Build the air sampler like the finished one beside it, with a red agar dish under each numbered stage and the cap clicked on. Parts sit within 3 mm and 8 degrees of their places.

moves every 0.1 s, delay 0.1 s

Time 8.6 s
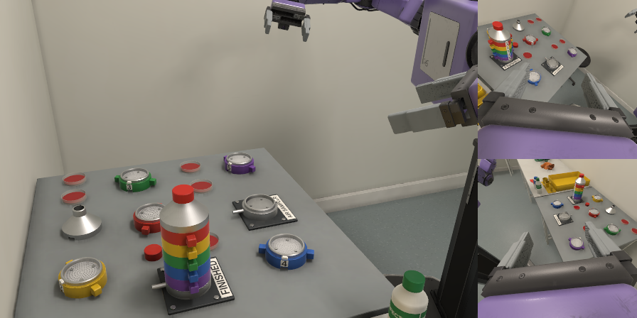C525 R534550554494538408402481498094e610532646 L563551403434543562561483577094e650586400

hold
B503500505
B509500517
B519501534
R497501498 L498501499 B527501550
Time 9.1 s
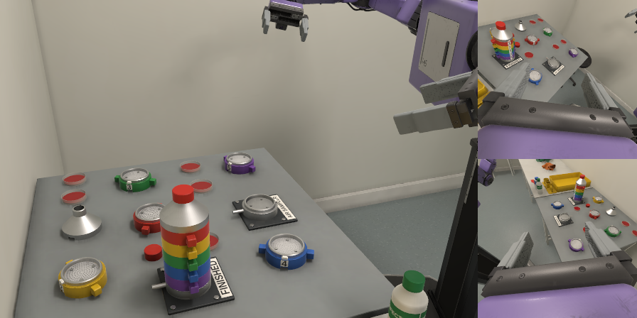C525 R530550549498538408402480494094e601532644 L566550400431543558558484580094e652586400

L498502498 B534502561
B539502568
B541503572
R500500499 L501500499 B539503571
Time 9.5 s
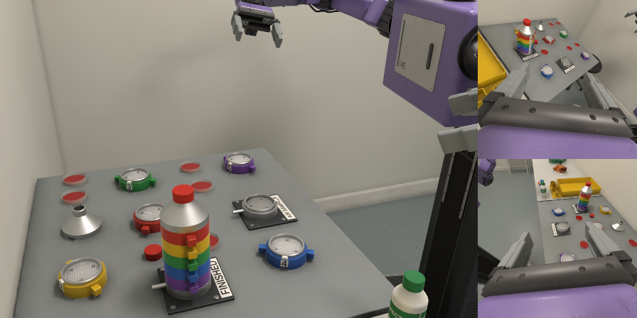C525 R510550523516538409405481476094e562532631 L574551384422543544542483589094e659586402

B536502565
B531502552
L501499501 B523501540
R501499502 L500499501 B513501525
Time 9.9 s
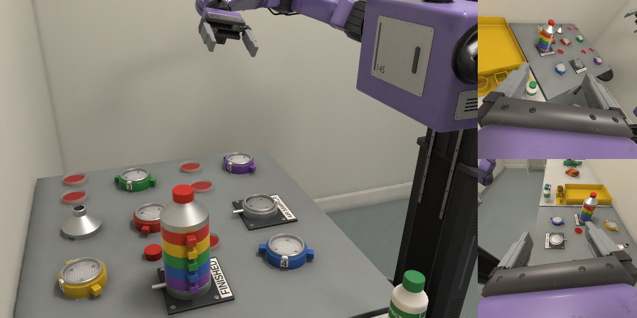C525 R497550499531538413410481460094e532532614 L583551372415543531526483595094e665586404

B507500508
R503498504 L501498502 B513500499
B528500495
B543500494
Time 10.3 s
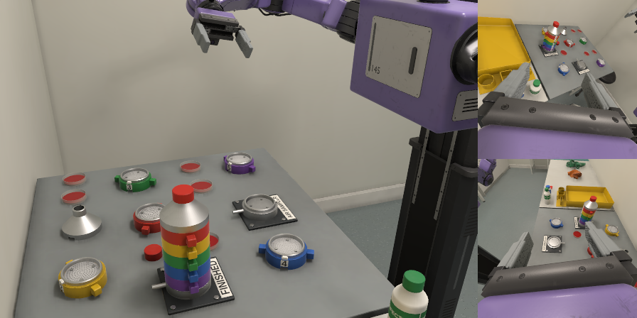C525 R494549497531538413411480459094e525532611 L581550370415542530525484595094e660586402

B552500492
B555500492
B550500492
B539500494
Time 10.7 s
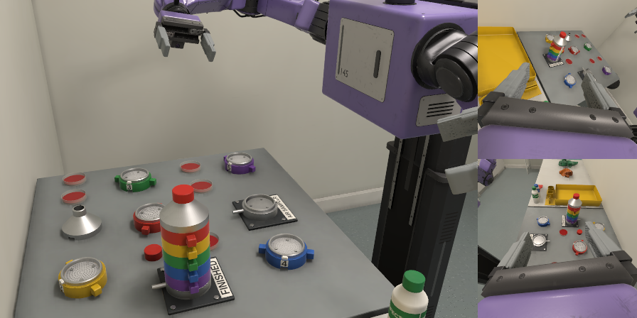C525 R470550491530538413410481461094e506532605 L555551363416543532527483595094e637586394

L504499502 B523500496
hold
hold
hold
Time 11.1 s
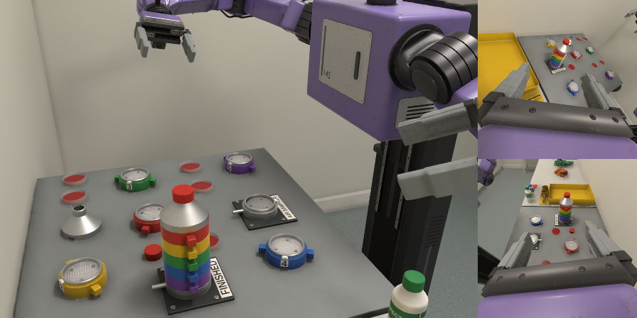C525 R465550490529538412410481462094e502532604 L548551362416543533528483594094e631586392

hold
hold
hold
hold
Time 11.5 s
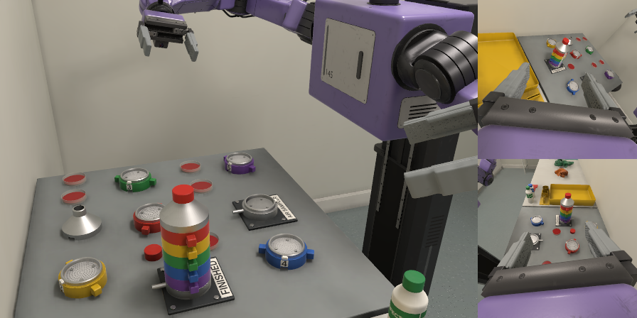C525 R465550490529538412410481462094e502532604 L549551362416543532528483595094e631586392

hold
hold
hold
hold
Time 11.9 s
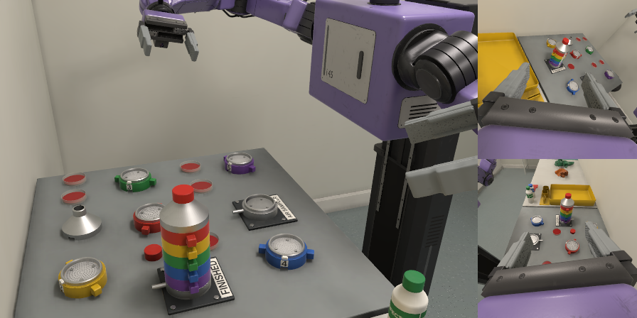C525 R466550490529538412410481462094e502532604 L550551362416543532528483595094e631586392

R502503500502500501493 L496499501499500498494
R506507501504500503500 L492497502499500496500
R511513501507500506493 L484495504498500493500
R514519501510501507500 L476493506497500490500
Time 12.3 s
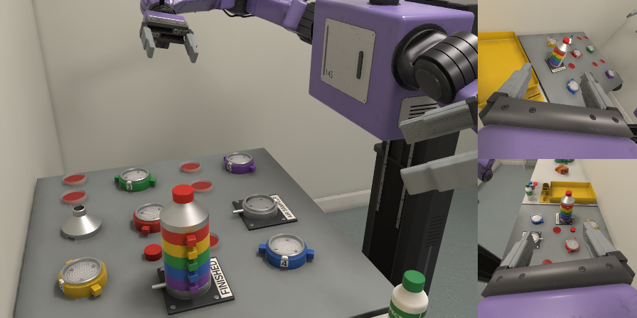C525 R467552490528542414410479461080e502532605 L547550362418547532527483595088e631584390

R521526501515501508493 L466492510495500486500
R528531501518502508500 L459492515493501484500
R537537500521503507493 L452495521492501482500
R545541499522505505500 L448499526491501481500
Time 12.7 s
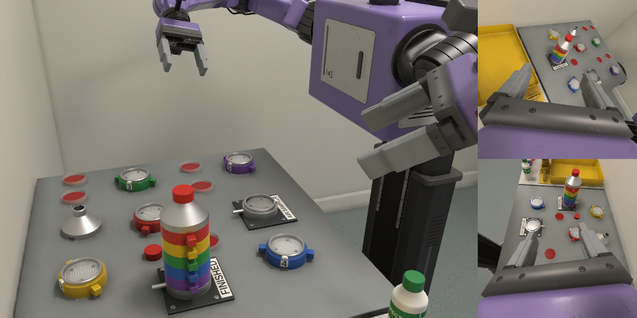C525 R476562490521561423411479459066e505529606 L534547367428563529525485596088e626571379

R550543497522507503500 L447505531491501481500
R552543495521509501500 L448510535490501482500
R552543492519511499500 L451515539490501484500
R551542489518513499500 L454518542491501486500
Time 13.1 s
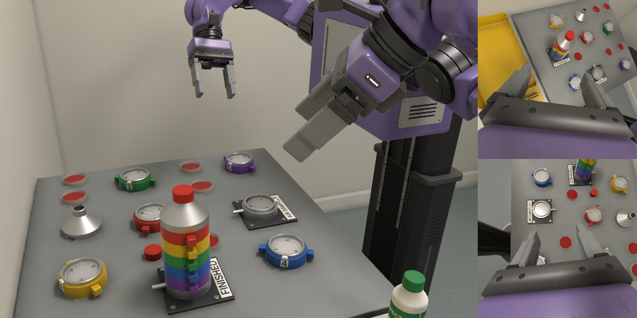C525 R493577489513579440408487463066e504524603 L516550378445580522524491597088e617552370

R546542485517515498500 L458523544492502487500
R541540481517516498500 L462526545492502488500
R532539475515518498500 L467530546492503488500
R523536469513520499500 L471532546493503490500
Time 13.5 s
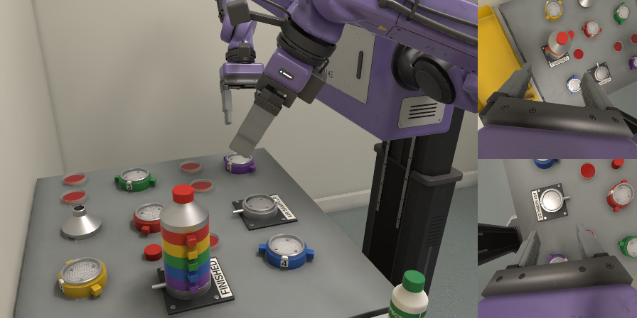C525 R508591482505589455402495479066e496511585 L502558393459590514525497597088e604532367

R512533462510522499500 L476533540494503492500
R502530456508523500500 L482531532496502494500
R490526450505523500500 L487527521
R480522445503523500500 L491522511500501499500
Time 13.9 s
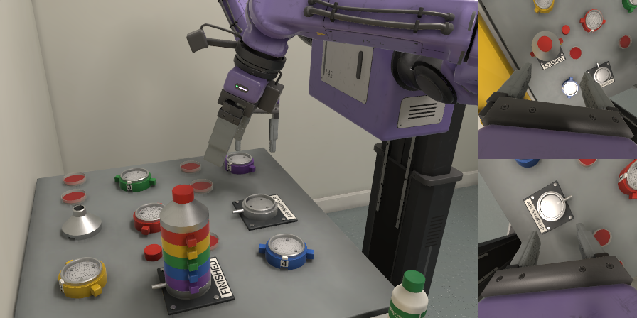C525 R510602469495594466400496504066e492507556 L495569405467594509527500596088e591522369

R472518443501523499500 L495514504
R466515442499522499500
R462512443498521499500
R460511445496520499500
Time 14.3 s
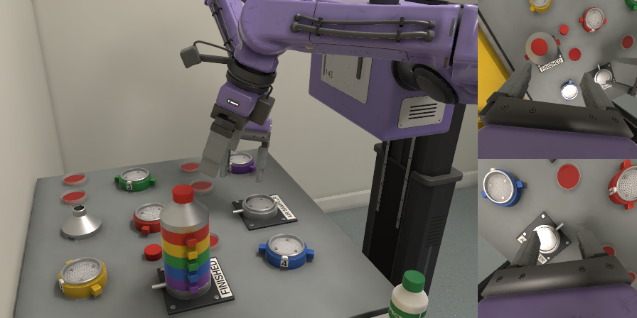C525 R500609449487594469404496529066e491514537 L494573406467594510528500596088e590522369

R463510450496518499500
R467512456496515499500
R474520465497510499500
R481528473497507499500
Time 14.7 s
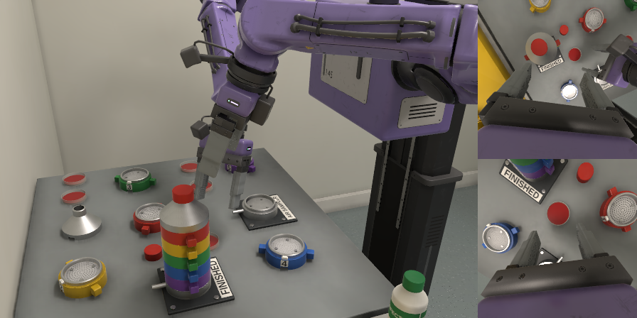C525 R489613433483593468411499545066e491523525 L494573406467594510528500596088e590522369

R487529482
R491524489e502518487
R495514494
hold
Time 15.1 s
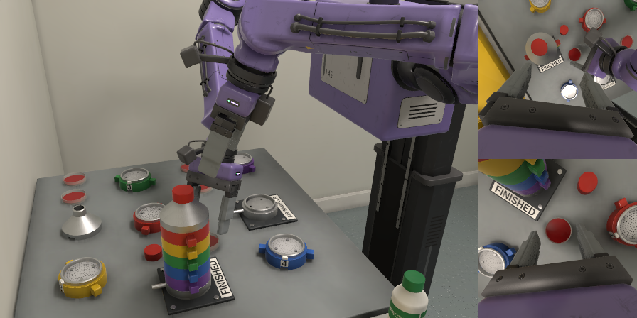C525 R485622428482593467412500548066e492530520 L494573406467594510528500596088e590522369

R499502500
hold
hold
hold
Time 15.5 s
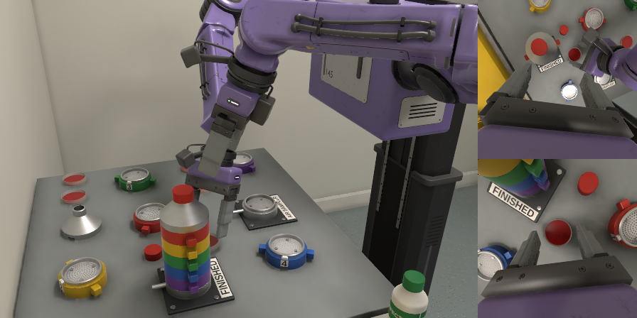C525 R485623428482593467412500548066e492530519 L494573406467594510528500596088e590522369

R500503499
R499507497500500500497
R499511496
R498511495500500500496
R498510496
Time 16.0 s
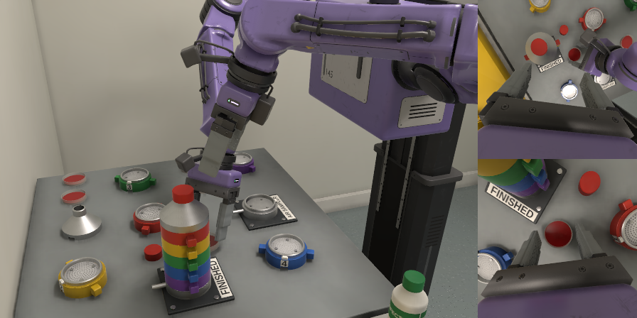C525 R485625427482593467412500548058e492533518 L494573406467594510528500596088e590522369

R499508497
hold
hold
hold
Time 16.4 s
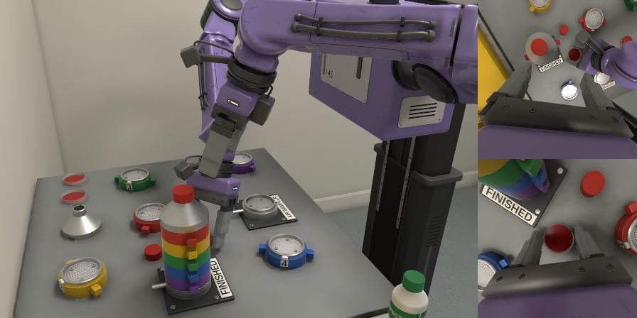C525 R485628426482593467412500548058e493534517 L494573406467594510528500596088e590522369

R500500500500500500497
hold
R500500500500500500497
hold
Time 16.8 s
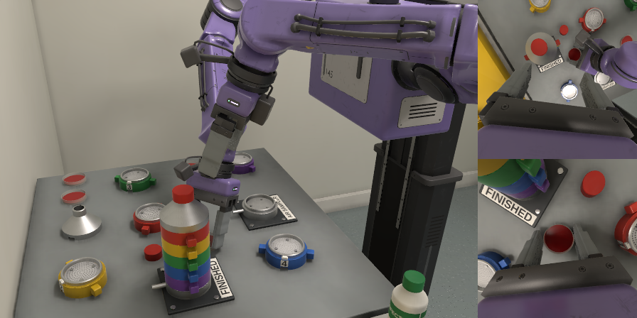C525 R485628426482593467412500548054e493535517 L494573406467594510528500596088e590522369

R500500501500500500497
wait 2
R499500500500500500497
R500499500
R501494502
R504487504
R510478510500499500500
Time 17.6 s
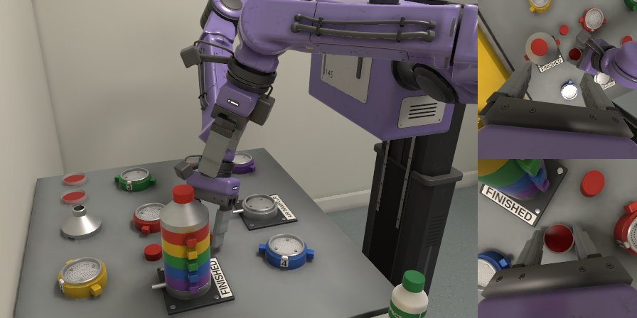C525 R485626427482593467412500548054e492533518 L494573406467594510528500596088e590522369

R517472517500498500500
R528475528500496500500
R537481538500494500500
R543489544500494500500
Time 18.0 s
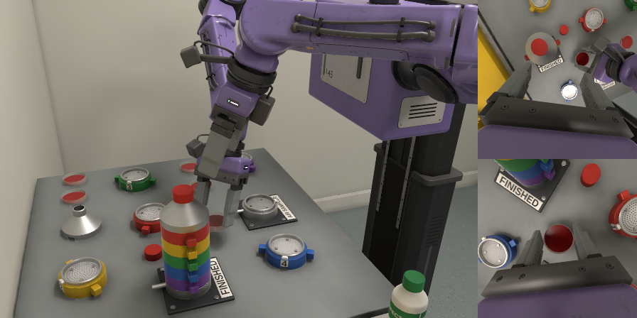C525 R493618435483593466411500545054e491524525 L494573406467594510528500596088e590522369

R545495546500494500500e500474523
R542501543e501480518
R537504538501497499500e502485513
R529505529501498499500
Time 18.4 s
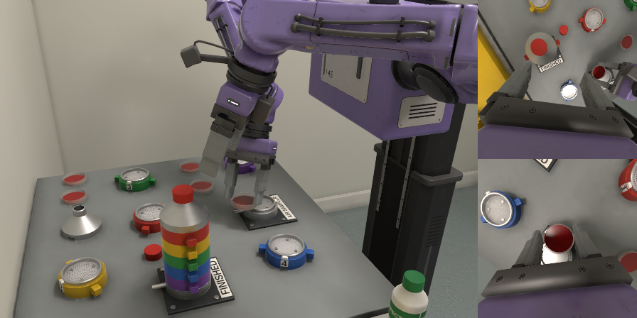C525 R507617450485592465408500540054e491516532 L494573406467594510528500596088e590522369

R520504521
R511503512
hold
hold
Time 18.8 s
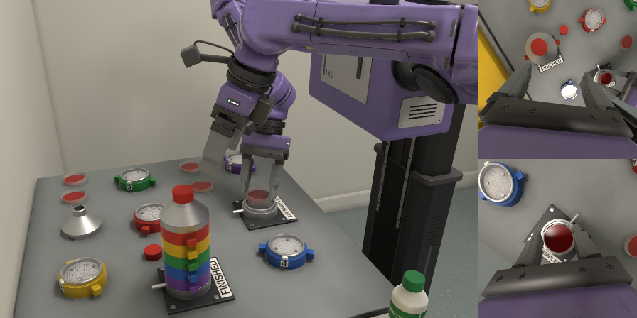C525 R512618455486593465408500539054e491515533 L494573406467594510528500596088e590522369

R501500500
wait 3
R500503500
R500506500
R500508501
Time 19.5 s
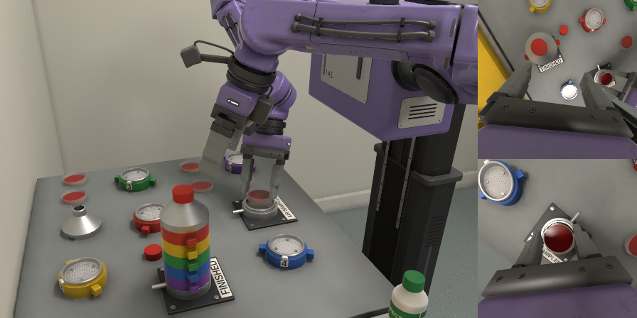C525 R513618455486593466408500539054e491515533 L494573406467594510528500596088e590522369

R500508501
R500506500
R500505500
hold
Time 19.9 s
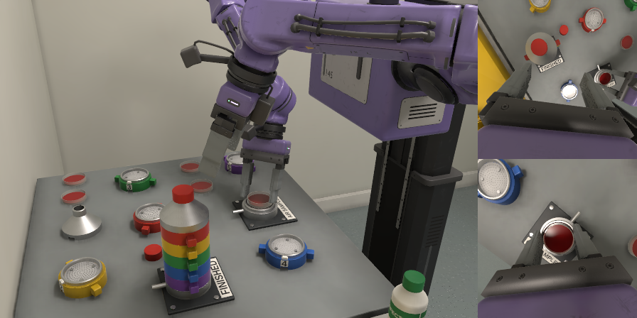C525 R513621455486593466408500539054e491517532 L494573406467594510528500596088e590522369

R500502500500500500515
hold
hold
hold
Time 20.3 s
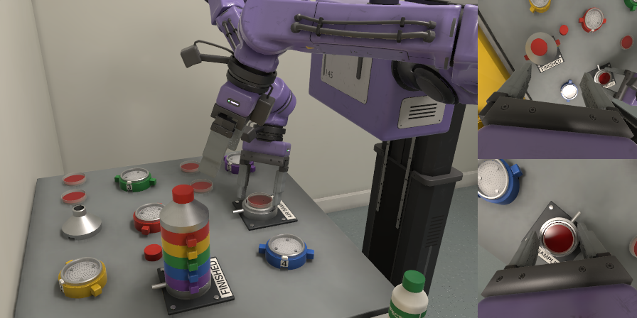C525 R512622455486593466408500539069e491517532 L494573406467594510528500596088e590522369

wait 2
R500494503
R499489505500501500500 L500500501
R492485510500503500500 L500502506500502500500
R483486514500506500500 L501504512500504500500
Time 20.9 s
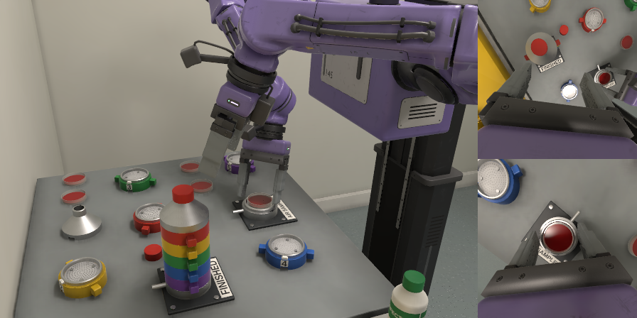C525 R512619456486593466408500539069e491515534 L494573406467594510528500596088e589522369

R470486519500509500500 L501509521500507500500
R460487523501512500497 L502513529500510500500
R451488526501515499500 L502518540500514500500
R446489528501517499500 L503521549500518500500
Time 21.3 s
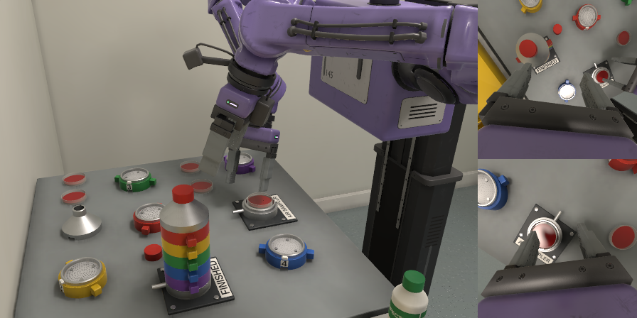C525 R502615462482593468413500549066e490512545 L494576413468594513536500593088e586521370

R443489529501518500500 L504524558500520500500
R443489530501518500500 L505526562500522500500
R442489530501517500500 L505528565500523500500
R443490530501517500500 L506529565501523500500
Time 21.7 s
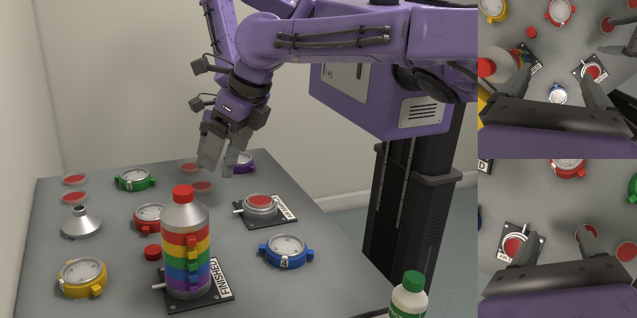C525 R483611472477593473425501566066e489511557 L496584433472594519557500582088e575519373

R444491528501516500500e502499522 L505528565501523500500
R447494527501515500500e502499517 L505528565501523500500
R452498523501512500500e500503513 L505528565501524500500
R459502519501509500500e498507509 L506529565501524500500
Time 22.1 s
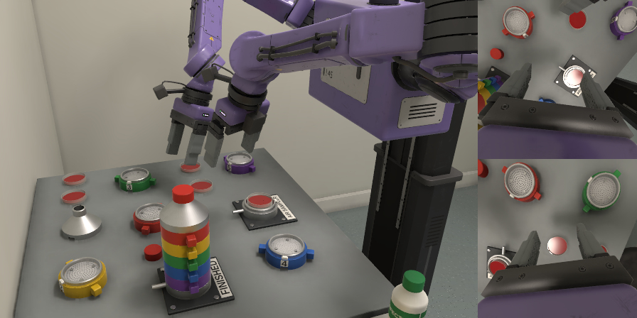C525 R464608482473594478439500579066e490511564 L497594455479594526578500563088e558518380

R469505514500506500500e497508505 L506528565501523501500
R477506509500503500500 L506528565500523501500
L505528565500523501500
R495502502 L505528564501523500500
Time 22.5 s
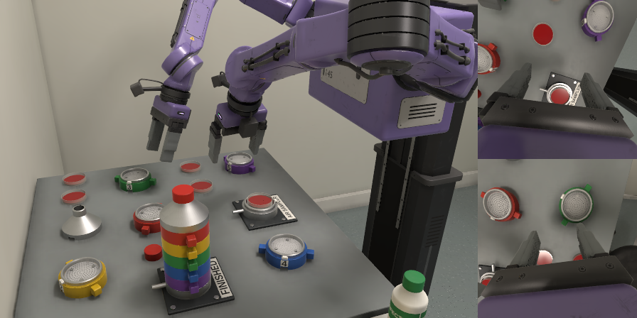C525 R453610487472594481444500583066e489514566 L499604477487594531592500539088e541521394

L505527562501522500500
L505525559501519500500
R500500499 L504522552500516501500
L503519545501512501500
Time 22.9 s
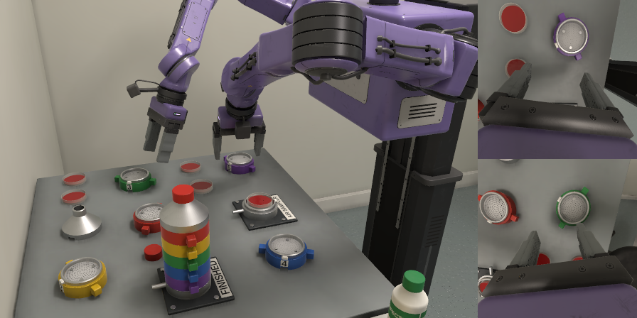C525 R452610487472594481444500583066e489514566 L501613498496594533599499515088e528528410

L502514535501508501500
L501510525
L500505514500502500500
L500502506
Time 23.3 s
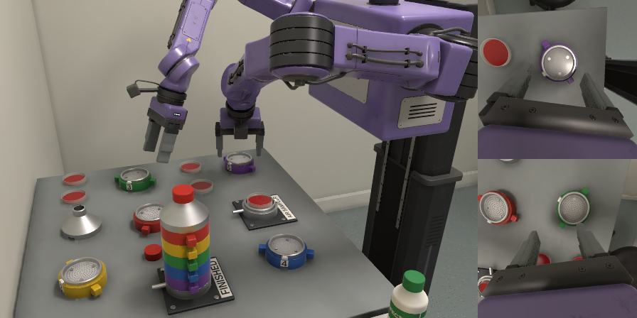C525 R452610487472594481444500583066e489514565 L502618510498594534600500506088e524532418

hold
hold
hold
L500504500
L500509502
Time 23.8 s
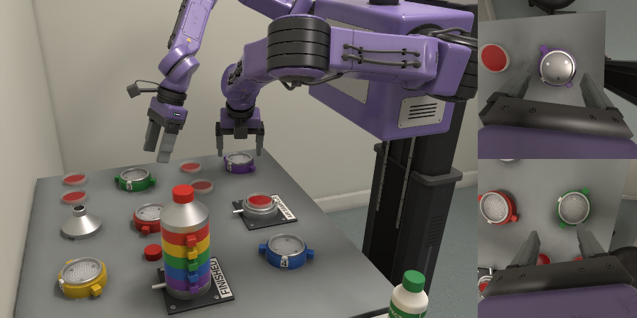C525 R452610487472594481444500583066e489514565 L502619511499594534600500505088e524533419

L500515504
L500519506500500500493
L500519506
L500517506
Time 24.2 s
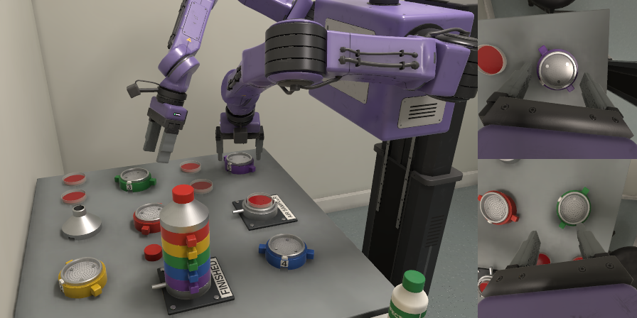C525 R452610487472594481444500583066e489514566 L502624512499594534600500505081e523536421

L500513505
L500509503
L500505502
hold
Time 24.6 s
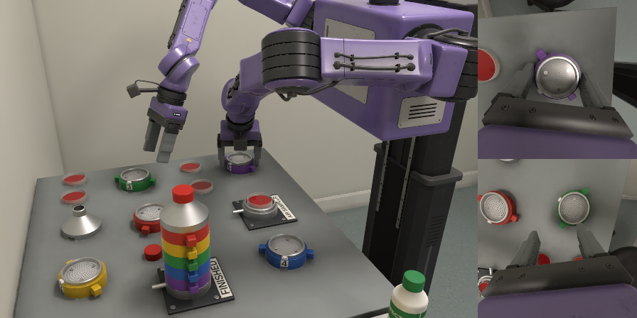C525 R452610487472594481444500583066e489514566 L502628514499594534600500505081e522539423

hold
L500500500500500500493
hold
L500500500500500500493
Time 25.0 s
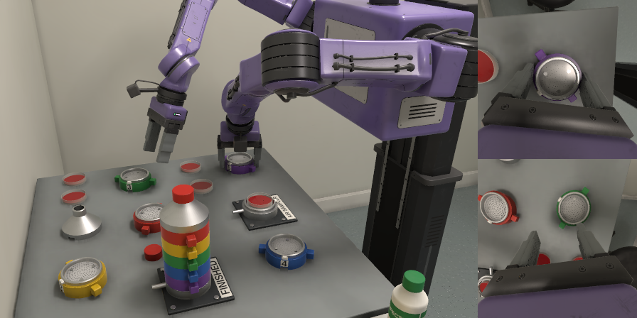C525 R452610487472594481444500583066e489514566 L502628514499594534600500505077e522539423

hold
hold
L500500500500500500504
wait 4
L500495498500498500500
L501489496500496500500
L501483493500492501500
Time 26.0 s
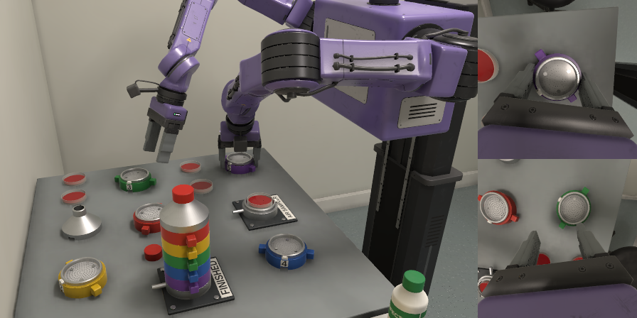C525 R452610487472594481444500583066e489514566 L502627514498594534600500507077e523538423

L501481491500488501500
L501483488500484500500
L502487487500480500500
L501490486500478500500
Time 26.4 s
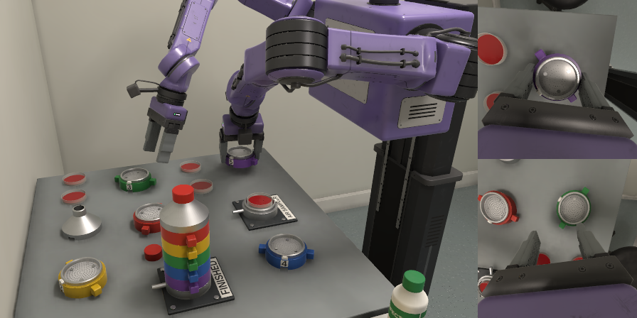C525 R452610487472594481444500583066e489514566 L502621510492594533597500524077e524532419

L502493487500477500500
L501494487500477500500
L502495487500477500500
L501495487500477500500
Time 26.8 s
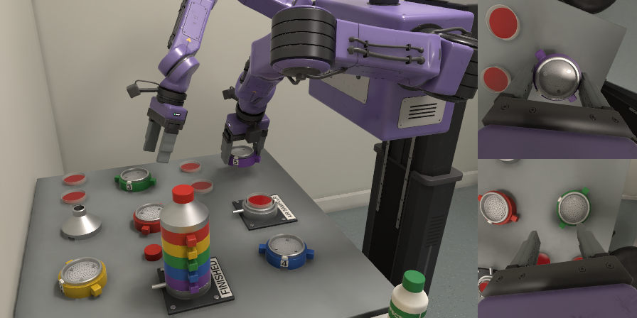C525 R452610487472594481444500583066e489514566 L503619505483594529587500550077e526529416

R501500501 L501496486500476500500
R503502505500501500500 L501497486500476500500
R507504510500502500500 L502497486500477500500
R514508518501503499500 L502497487500477500500
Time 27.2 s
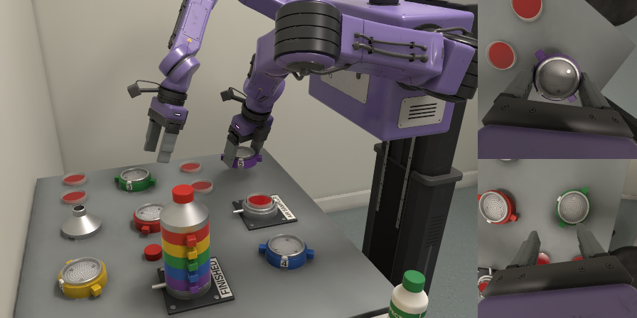C525 R453611488471594481445500583066e489514567 L503618501475594524569500572077e527527414

R520513526501504499500 L502497487500477500500
R526517534501505498500 L502497487500476500500
R529520540501506498500 L502498487500477500500
R529520539501506498500 L502498487500477500500
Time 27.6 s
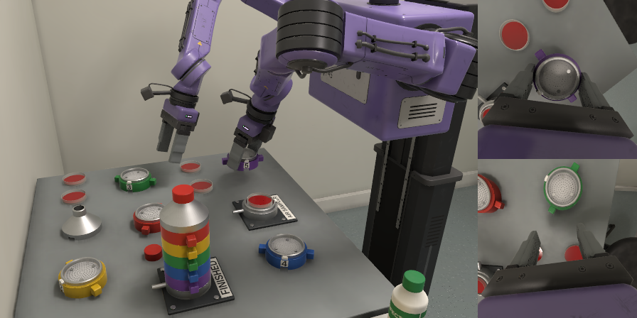C525 R461616499472595483450500586066e491514574 L504617496470594516547500588077e527526414

R526520535 L502498487500477500500
R519516526501503499500 L503498486500477500500
R513513518 L503498485500477500500
R507508510 L502499485500477500500
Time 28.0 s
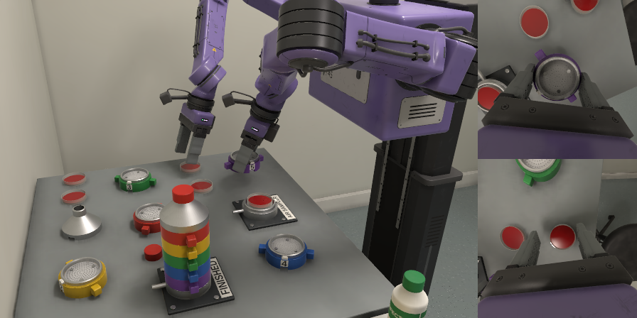C525 R468622509472595485453500588066e492515580 L504617491467594508521500598077e528526413

L503499485500476500500e500496502
L503499485500476500500
L504498485500477500500
L504498485500477500500
